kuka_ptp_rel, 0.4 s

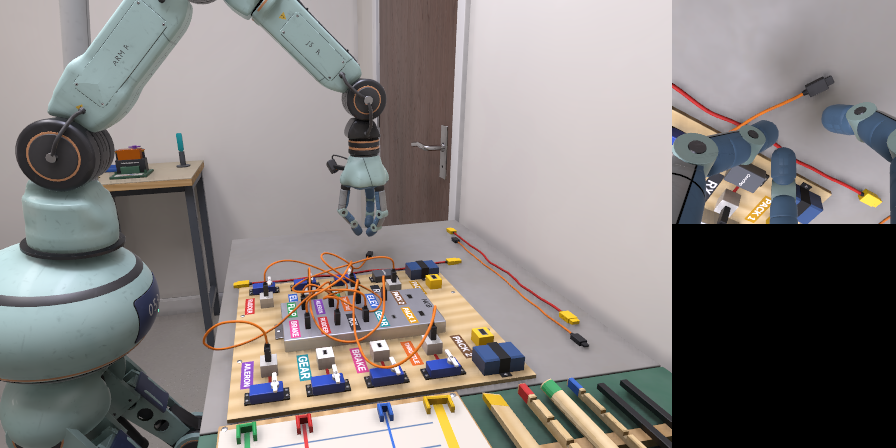R joints 1 27 100 2 45 -7, 492 -2 78, 0 2 -100, 100 8 0, 27, tips 0 -13 147, 32 19 146, -12 7 147. Torso joints 270. Base. Camera 302 -831 367, 15 94 -31, 98 -17 -4

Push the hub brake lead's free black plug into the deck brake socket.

PTP_REL {A1 -1.41, A2 2.46, A3 -0.78, A4 -0.35, A5 -1.71, A6 -0.34}
GRIP(26.8)
